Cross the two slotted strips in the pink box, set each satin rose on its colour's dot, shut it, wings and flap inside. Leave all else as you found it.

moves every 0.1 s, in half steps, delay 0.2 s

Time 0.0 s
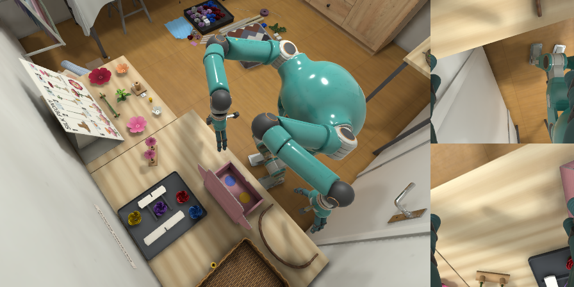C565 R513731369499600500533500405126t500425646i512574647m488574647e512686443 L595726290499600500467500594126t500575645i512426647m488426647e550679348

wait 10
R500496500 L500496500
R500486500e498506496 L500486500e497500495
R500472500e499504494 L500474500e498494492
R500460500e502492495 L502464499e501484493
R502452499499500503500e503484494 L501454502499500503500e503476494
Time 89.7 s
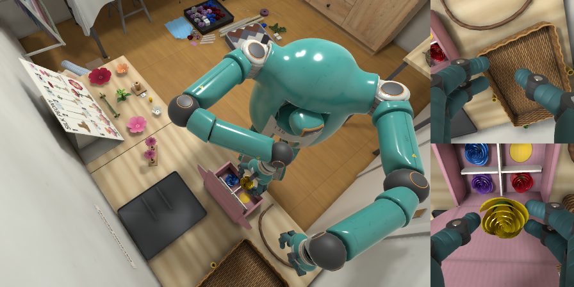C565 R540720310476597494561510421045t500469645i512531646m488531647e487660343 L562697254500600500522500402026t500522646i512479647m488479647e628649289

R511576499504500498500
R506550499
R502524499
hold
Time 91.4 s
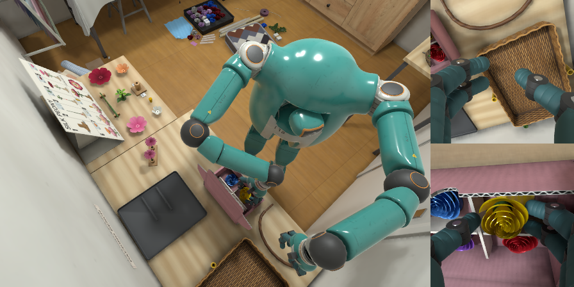C565 R544754310476597497558513420045t500469645i512531646m488530647e492678340 L562697254500600500522500402026t500522646i512479647m488479647e628649289

Rt500498500i500503500m500503500
Rt500496500i500504500m500504500
Rt500496500i500504500m500504500
hold
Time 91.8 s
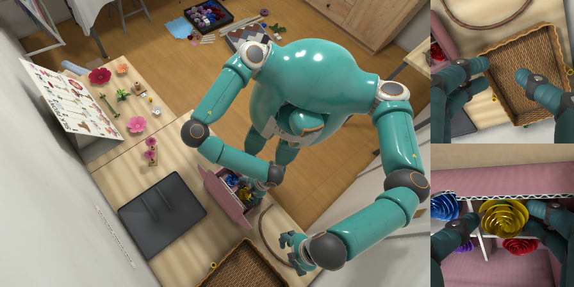C565 R544755310476597497558513420048t500467645i512533646m488533647e492679340 L562697254500600500522500402026t500522646i512479647m488479647e628649289

hold
R500498500i500502500 L502500499500502500500
R500490500 L508496494500510500500
R500480500i500501500 L514492488500522500500
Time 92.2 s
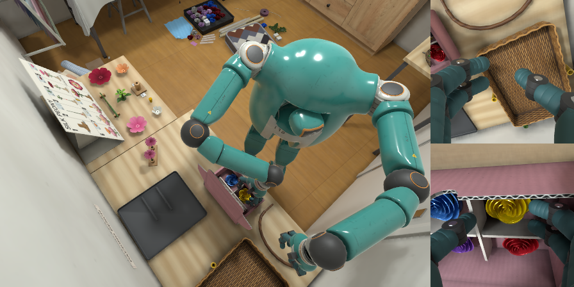C565 R544755310476597497558512420054t500464645i512535646m488535647e492679340 L562697254500600500521500402026t500522646i512479647m488479647e628649289

R500460500m500501500 L526486480500538500500
R500444500502496499500t500504500i500496500m500496500 L538482474500554500500
R503440496504482503500t500511500i500488500m500488500 L543480471501562502500
R505444493503468505500t500511500 L543480471501560502500e523486497
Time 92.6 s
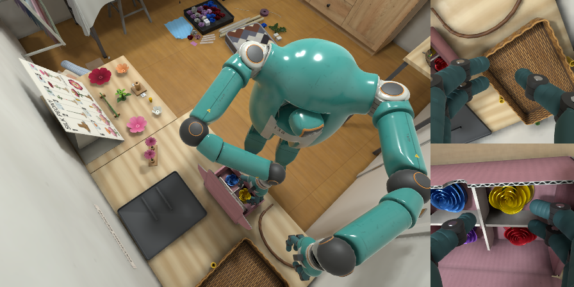C565 R544746310476597497560512421053t500464645i512535646m488535647e491674340 L567694250500600500494500400026t500522646i512479647m488479647e631648288

R511454486504454507500t500510500i500489500m500489500 L535482475500550500500
R516462478505442509500t500502500i500498500m500498500 L525486483500538500500
R523466470506436511500t500502500i500498500m500497500 L513494491500520500500
R527462461506436511500t500501500i500499500 L504498495500508500500
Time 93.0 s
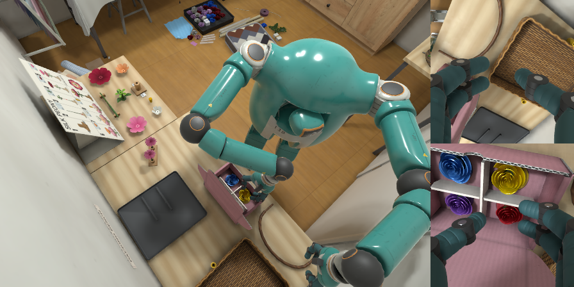C565 R546736307473596491582518445030t500476645i512523646m488523647e493666338 L575690244500600500457500410026t500522646i512479647m488479647e635646288

R531460455505436509500t500502500i500498500e533460481
R536460452505434509500t500500501i500500501
R538460447505434509500t500502500i500499500m500498500
R540458443505434509500t500501500i500498500m500499500
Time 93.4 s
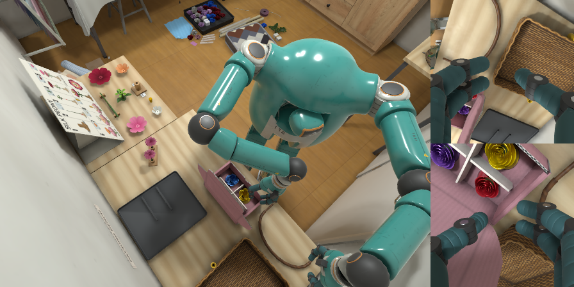C565 R553727297472594481596527491028t500477645i512523646m488521647e501658333 L575690244500600500454500411026t500522646i512479647m488479647e635646288

R542458442505434509500t500503499m500498499
R540458443505434509500t500501500m500501500
R537460445504434512500m500501500
R535462446503434510500
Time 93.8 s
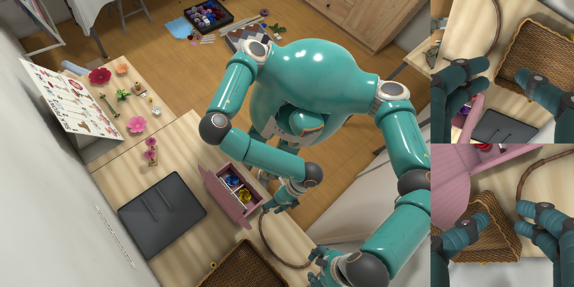C565 R562718285477593472586533539025t500479645i512521646m488520646e508652330 L575690244500600500454500411026t500522646i512479647m488479647e635646288

R532464452505434509500
R525468460505440509500
R517476471501454506500e509484500
R509486482500470504500
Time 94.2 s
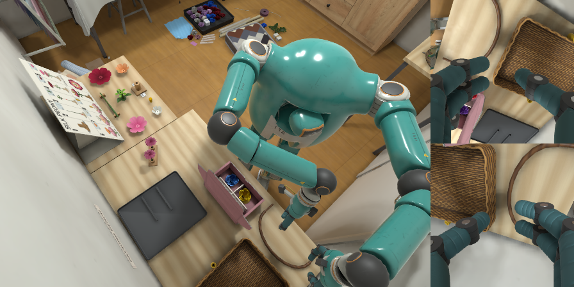C565 R569710274485593466555536575025t500478645i512521646m488521646e513649329 L575690244500600500454500411026t500522646i512479647m488479647e635646288

R503494492501486502500
hold
R500500500
hold
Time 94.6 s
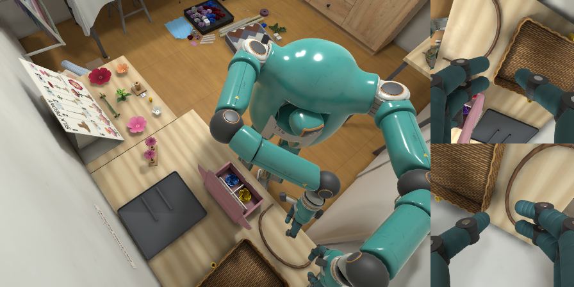C565 R571708271488593465544537582025t500478645i512521646m488521646e514647329 L575690244500600500454500411026t500522646i512479647m488479647e635646288

B500500499
B496496492
B488490477
B479483461
B471477448
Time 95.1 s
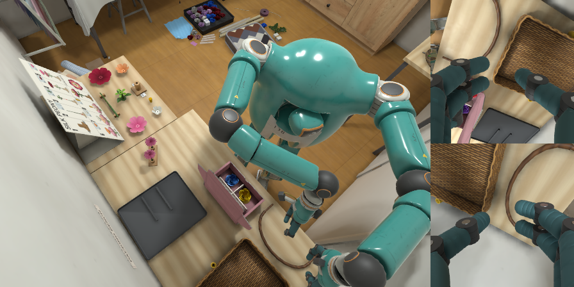C565 R566708274486593466546537581025t500478645i512521646m488521646e511647334 L570691246500600501451501413026t500522646i512479647m488479647e630646289

B466472439
B463470433
B462471431
B464472434
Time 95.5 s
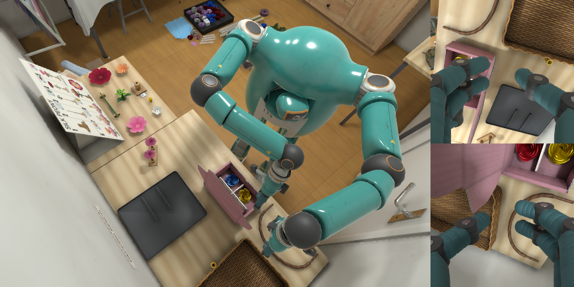C565 R540708300481593468560537571025t500478645i512521646m488521646e496647368 L539690272500600500436500423026t500522646i512479647m488479647e606646302

B468475441
B473479451
B481485465
B490491481
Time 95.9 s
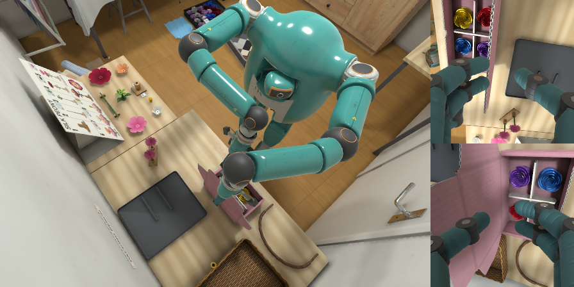C565 R518708330475593472572537559025t500478645i512521646m488521646e489647405 L512690302500600500423500436026t500522646i512479647m488479647e584646320

hold
hold
hold
hold
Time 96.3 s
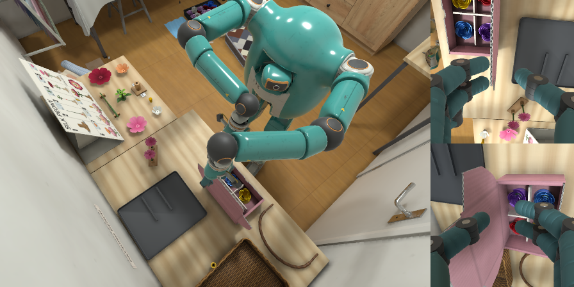C565 R515708335474593473574537556025t500478645i512521646m488521646e488647411 L508690308500600500421500438026t500522646i512479647m488479647e580646323

hold
hold
hold
hold
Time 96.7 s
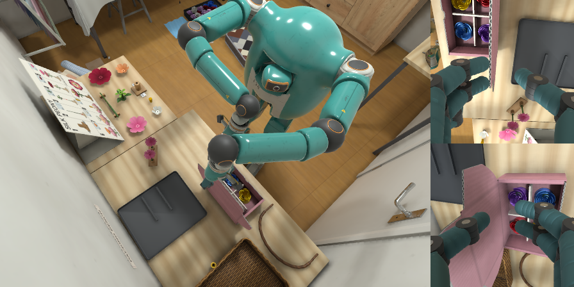C565 R515708335474593473574537556025t500478645i512521646m488521646e488647411 L508690308500600500421500438026t500522646i512479647m488479647e581646323

hold
hold
R487492500499498494500 L512502489
R468484499500498487500 L527504475
R446480492505498479500 L545504456499498498500
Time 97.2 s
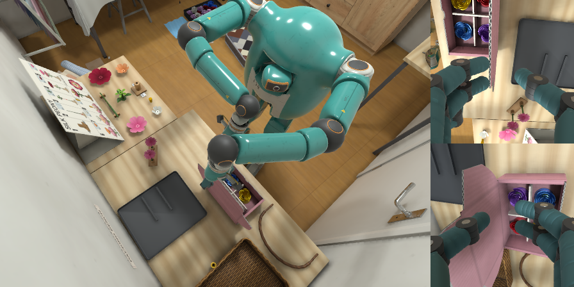C565 R515708335475593473574536557025t500478645i512521646m488521646e487647412 L509690308500600500421500439026t500522646i512479647m488479647e581646323

R433482483511496474500 L560504442499496498500
R438496476519498476500 L565506435
R451516471527500482500 L564508436
R466526473528500488500 L564516436e547504478
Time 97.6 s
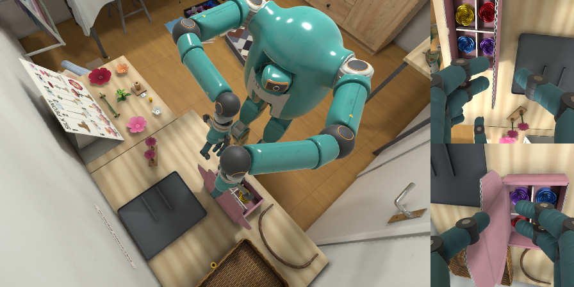C565 R503704333491597479578520560025t500478645i512521646m488521646e484650414 L519691297501600500422500437026t500522646i512479647m488479647e592647316

R479528477523500493500 L562532432e546510481
R487522484517500498500 L556550438
R494512492509500500500 L543568448498502501500
R496502497 L526566464
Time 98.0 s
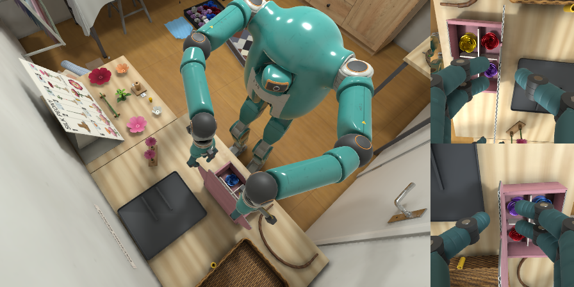C565 R497709328500600498578501562025t500478645i512521646m488521646e497655403 L533697282501600500422501437026t500522646i512479647m488479647e601650312

L512552480
L504532491500500500500
L501514497
hold
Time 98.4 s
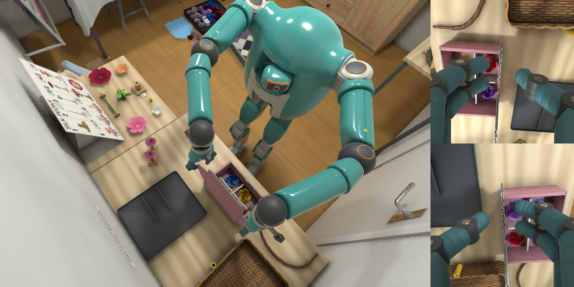C565 R497710327500600500578500562025t500478645i512521646m488521646e499655402 L538709275500600500422500438026t500522646i512479647m488479647e604656310

hold
R502508499 L499506503
R504516498 L497516504500502500500
R504528495500498500500 L497528506
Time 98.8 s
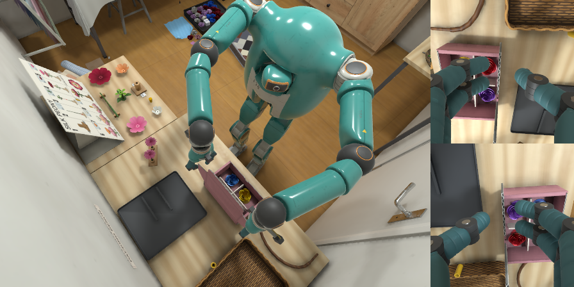C565 R497710327500600500578500562025t500478645i512521646m488521646e499656402 L538710275500600500422500438026t500522646i512479647m488479647e605657310

R504538495 L495536507
R503542496 L497542506
R500538500 L499542503
R500526500 L500532500
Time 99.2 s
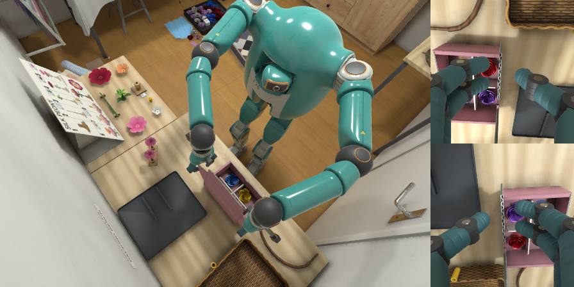C565 R498717327500600500578500563025t500478645i512521646m488521646e499660401 L537717277500600500421500439026t500522646i512479647m488479647e605661310

R500518500 L500522500
hold
hold
L500500500
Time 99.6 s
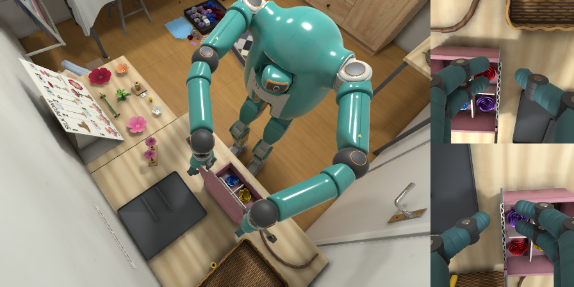C565 R497723327500600500578500563025t500478645i512521646m488521646e499662401 L537723277500600500421500439026t500522646i512479647m488479647e605663310

Rt500504500i500495500m500496500 Lt500495500i500505500m500505500
hold
Rt500504500m500496500 Lt500495500i500505500m500505500
Rt500504500i500495500m500496500 Lt500495500i500505500m500505500
Rt500504500i500495500m500496500 Lt500495500i500505500m500505500
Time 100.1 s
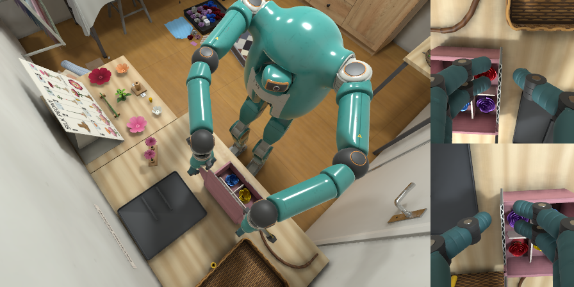C565 R497723327500600500578500563019t500482645i512517646m488518646e499662401 L537723277500600500421500439018t500518646i512483647m488483647e605663310

Rt500504500m500496500 Lt500495500i500505500m500505500
Rt500504500i500495500m500495500 Lt500495500i500505500m500505500
Rt500504500i500495500m500496500 Lt500495500i500505500m500505500
Rt500504500i500495500m500495500 Lt500495500i500505500m500505500
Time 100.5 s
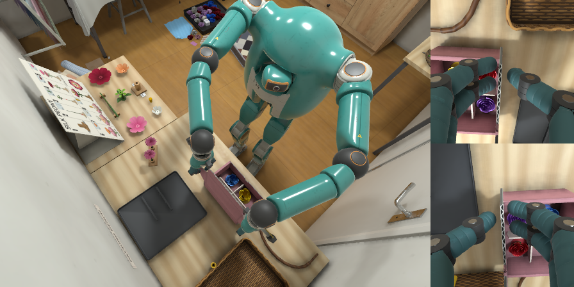C565 R498723327500600500578500563010t500486645i512512646m488514646e499662401 L537723277500600500421500439007t500512646i512488647m488488647e605663310

Rt500504500i500495500m500495500 Lt500495500i500506500m500506500
Rt500504500i500495500m500495500 Lt500497499i500502499m500502499
Rt500499500i500499500m500495500 Lt500492496i500506497m500506497
Rt500503499i500497499m500498499 Lt500487493i500510495m500510495
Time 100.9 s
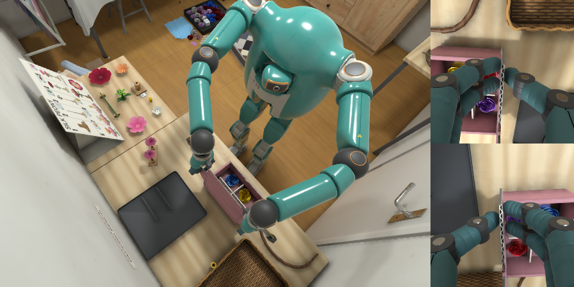C565 R498723327500600500578500563001t500490645i512508647m488509647e499662401 L537723277500600500421500439000t500509646i512492648m488492648e605663310

Rt500508496i500493496m500495497 Lt500485492i500511494m500511494
Rt500515493i500490495m500492495 Li500512495m500512495
Rt500515492i500489494m500491495 Li500512495
Rt500514493i500489495m500491496
hold
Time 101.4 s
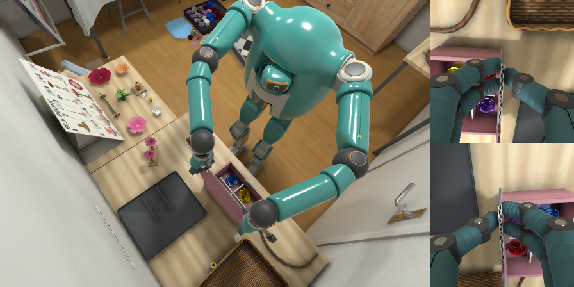C565 R497723327500600500578500563000t500492645i512506646m488507646e499662401 L537723277500600500421500439000t500507645i512492647m488492647e605663310

hold
R503500501500510500500 L503500501500490500500e504492498
R506500503500524500500 L505500504500476500500
R510500506500538500500e490492507 L507500510500462500500
R514500506500550500500 L509500513500452500500
R516498505500554500500 L510498515500446500500
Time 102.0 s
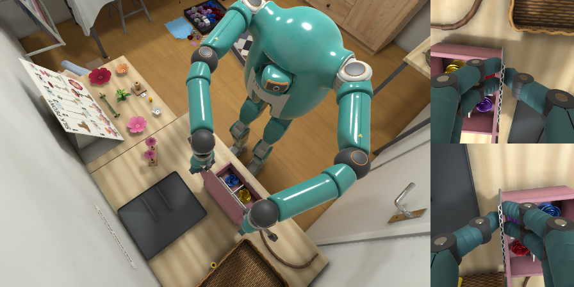C565 R498723327500600500585500553000t500492645i512506646m488507646e498662402 L538724278500600500429500429000t500507645i512493646m488492647e606662309

R518500504500554500500 L508500516500444500500
R519500502500556500500i500491496m500489495 L505500518500446500500i500509496m500513494
R520500499500556500500 L501500520500446500500
R521500498498554501500 L499500521500446500500
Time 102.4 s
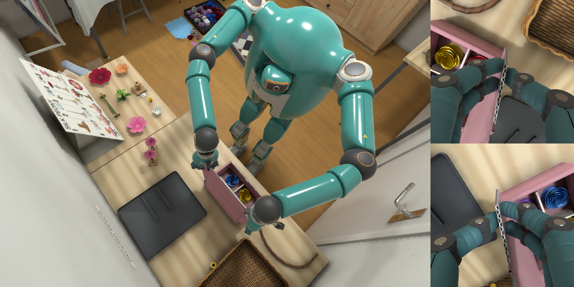C565 R501723329500600500599500514000t500491645i512505646m488508646e496661403 L540724280500600500463500407000t500508645i512494646m488492647e611662308

R523500497498554501500e504492498 L499500521498444501500e512492498
R523500497496554502500e502490499 L500500522497444504500e519490497
R525502496493554504500e500492500 L500500522497446508500e523494497
R528504497490554507500 L502504526497448511500
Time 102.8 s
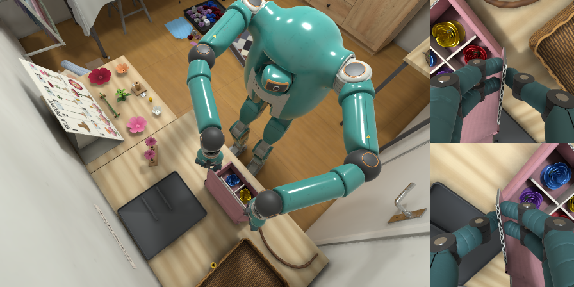C565 R505723329499600499596501473000t500491645i512505646m488507646e496660403 L541724284499600499505499400000t500508645i512494646m488493646e614661308

R529506499488552508500 L505506527494450514500
R530512502483550511500 L508510528490452519500
R534514505477546516500 L510514528488454524500
R537520510472536524500 L517520529485462532500
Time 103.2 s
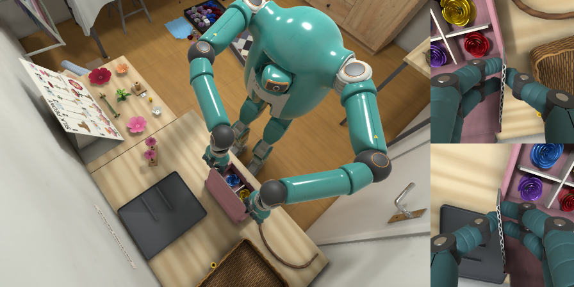C565 R511724328492599493578502437000t500491645i512505646m488507646e495658404 L542725289491599493543497410000t500508645i512494646m488493646e623661307

R537528515469528527500 L524528528479472538500
R537536519467516533500 L527536526474484541500
R534542523466506538500 L530542523470494542500
R529544521467502540500e535506475 L526544520469498541500
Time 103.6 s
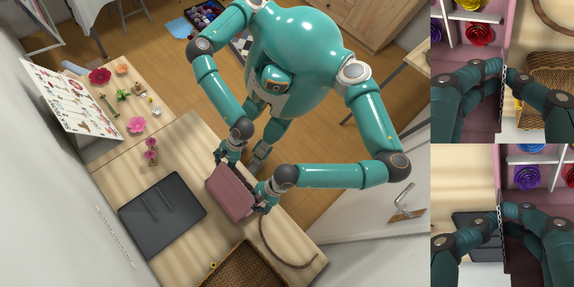C565 R518728331470593477559499419000t500491645i512505646m488507646e495656404 L546729296470592476565501424000t500508645i512494646m488493646e640662308

R524544517468500539500e547516469 L525544518470502538500e566556518
R519544515474494541500 L523544513467506533500e558568522
R515544515481490541500 L521544510463510528500
R507532514492488533500 L513532504468514517500
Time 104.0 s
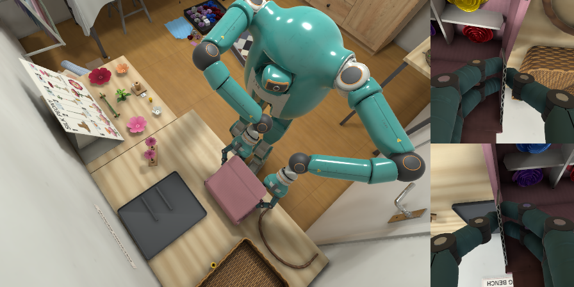C565 R523737335445572457559496419000t500491645i512505646m488507646e504660398 L551738300445572457564504424000t500508645i512494646m488493646e655673312

R501518511503486523500 L509518500477514503500
R498508505505490513500 L504508495485508497500
Ri500487494m500491496 L504506495
R497504504 Lt500485493i500512495m500510496
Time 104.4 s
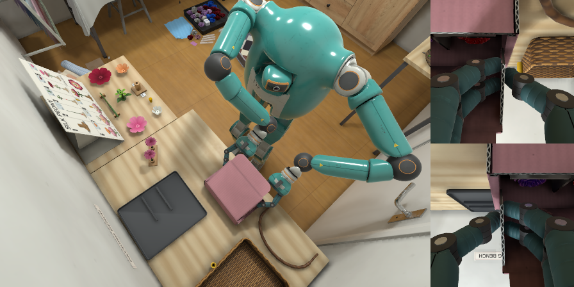C565 R524741337436556448566506425000t500492644i512508647m488507646e511663395 L553742301434556450557494418000t500507645i512492647m488493646e659679315

hold
hold
R493502508503502501500 L496504500 B500502502
R484502517 L486504507500500500500 B501505505
R476502524503504501500 L477504512500502500500 B502508508
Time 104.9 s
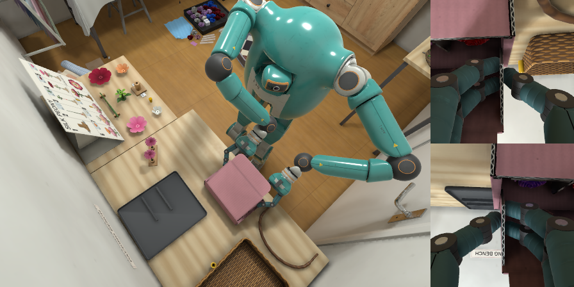C565 R524742337436556447567506426000t500492644i512508647m488507646e511663395 L553742301434556450557493418000t500507645i512492647m488493647e659680315

R471504526503506501500 L472504515499504498500 B502510510
R469502527500506500500 L470504516499504498500 B501511511
R473502525500504500500 L473504514499502498500 B501510510
R480502517 L482504509 B501507507
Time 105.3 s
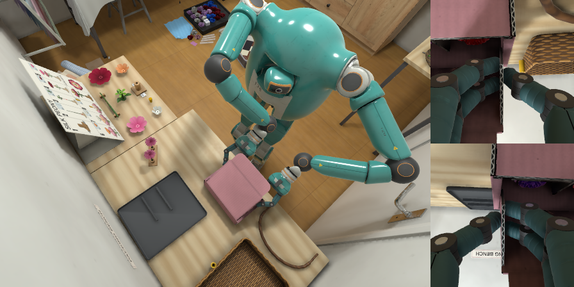C565 R524742338435556448566507425000t500492644i512508647m488507646e509662391 L553742301433555450556493418000t500507645i512492647m488492647e660684312

R488502508 L494504501499500498500
Lt500486493i500514494m500512495
R497502504 L502504495
hold
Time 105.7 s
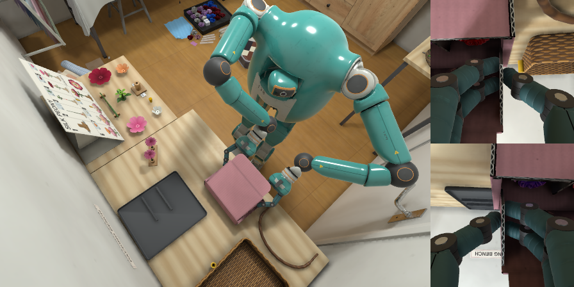C565 R525742337436556447567507426000t500492644i512508647m488507646e509662390 L554742301434555450557493418000t500507645i512491647m488492647e661685311

hold
R500500500500500500500t500510495i500488495m500493497 L500500500500500500500
Rt500504498i500495498m500497499
Rt500499500i500501500m500501500
Rt500498500i500502500m500502500
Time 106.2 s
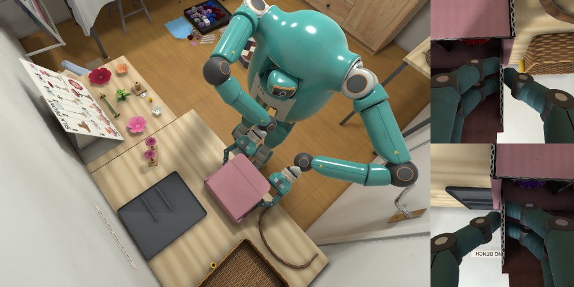C565 R524742337436556447567506426000t500492645i512508647m488507646e509662390 L553742301433555450556493418000t500507645i512492647m488493647e661685311

Rt500497500i500503500m500503500
Rt500496500i500504500m500504500
Rt500490500i500511499m500510500
Ri500509500
Rt500493501i500507500m500508501
